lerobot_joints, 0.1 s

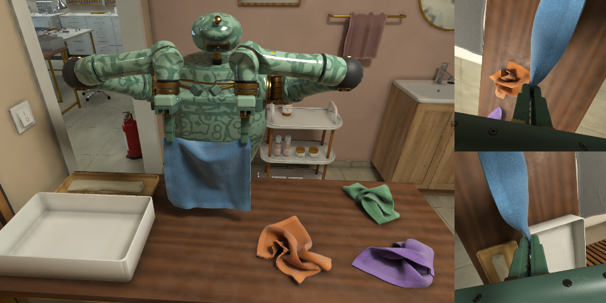R joints 124 32 -84 111 145 -120 32, 436 -103 295, 23 0 -97, 97 0 23, 4. L joints 127 32 -87 112 145 -118 31, 436 106 297, 24 0 -97, -97 -1 -24, 4. Torso joints 296. Base. Camera 1161 100 686, -86 -5 -51, -6 100 0
{"right_j1.pos": 124.4, "right_j2.pos": 31.6, "right_j3.pos": -84.0, "right_j4.pos": 111.4, "right_j5.pos": 145.1, "right_j6.pos": -120.1, "right_j7.pos": 32.1, "right_grip.pos": 4, "left_j1.pos": 127.1, "left_j2.pos": 32.0, "left_j3.pos": -86.9, "left_j4.pos": 111.6, "left_j5.pos": 144.9, "left_j6.pos": -117.6, "left_j7.pos": 30.8, "left_grip.pos": 4, "t1.pos": 295.8, "forward.pos": 0.0, "left.pos": 0.0, "turn_left.pos": 0.0}

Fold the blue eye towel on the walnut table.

{"right_j1.pos": 124.4, "right_j2.pos": 32.2, "right_j3.pos": -84.2, "right_j4.pos": 112.8, "right_j5.pos": 145.5, "right_j6.pos": -119.7, "right_j7.pos": 32.8, "right_grip.pos": 3, "left_j1.pos": 127.1, "left_j2.pos": 32.6, "left_j3.pos": -87.0, "left_j4.pos": 113.1, "left_j5.pos": 145.2, "left_j6.pos": -117.1, "left_j7.pos": 31.4, "left_grip.pos": 2, "t1.pos": 295.8, "forward.pos": 0.2, "left.pos": 0.0, "turn_left.pos": 0.0}
